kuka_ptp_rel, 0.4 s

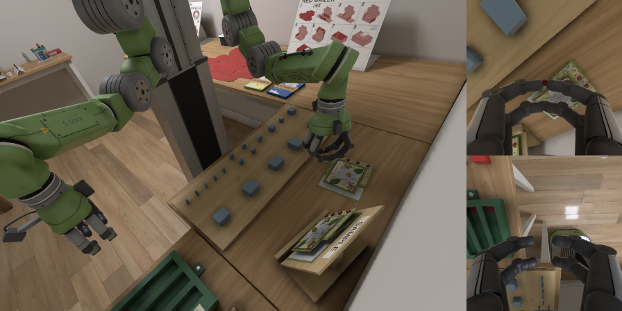R joints 56 -27 96 41 123 146 -115, 300 -515 910, 0 4 -100, -100 -1 0, 22, tips 18 -19 131, 18 19 130, -18 19 131, -18 -19 130. L joints -20 4 50 56 50 -132 -60, 538 19 845, 7 -6 -100, 62 78 -1, 4, tips 19 10 131, 18 -10 131, -18 -6 130, -18 6 129. Torso joints 682. Base. Camera 731 -429 1312, -60 43 -67, 70 69 -18

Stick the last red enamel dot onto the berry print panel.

R: PTP_REL {A1 0.10, A2 0.02, A3 -0.01, A4 -0.02, A5 0.05, A6 -0.01, A7 -0.08}
R: GRIP(21.8)
L: PTP_REL {A1 5.21, A2 3.38, A3 -2.07, A4 -2.19, A5 -0.36, A6 0.79, A7 -4.87}
L: GRIP(0.0)
